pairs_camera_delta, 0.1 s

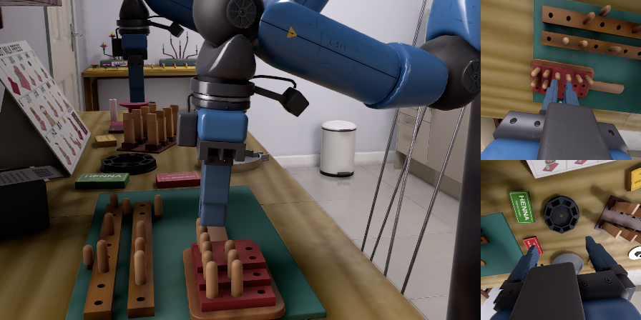R -219 -143 1109, 0 97 26, -18 -26 95, 94. L -32 59 601, -9 97 25, -13 -26 96, 16. Base. Camera 316, 0 -97 -26

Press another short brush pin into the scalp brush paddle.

R: position x=-1 y=+0 z=+0 | L: position x=-41 y=-11 z=+7 rotation rx=+0.0 ry=+3.4 rz=+0.9 grip=+6 | base forward=+0 left=+0 turn_left=+0.0
